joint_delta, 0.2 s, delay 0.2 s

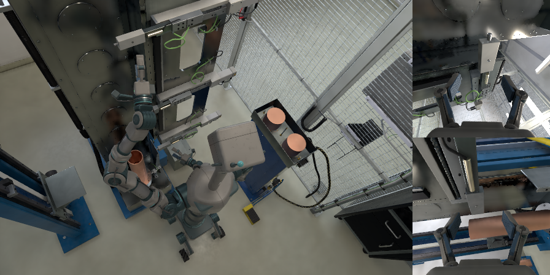R joints -2 18 -44 82 -128 -21 -124, 439 -36 837, 88 46 -9, -11 0 -99, 83. L joints 141 29 -61 74 -118 59 -58, 439 127 1924, 88 -36 32, -34 1 94, 82. Torso joints 512. Base. Camera -215 358 2748, 30 -32 -90, -52 -85 13

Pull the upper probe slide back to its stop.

R512505478483514481500500 L486504512518487507508500 T522 B500500500
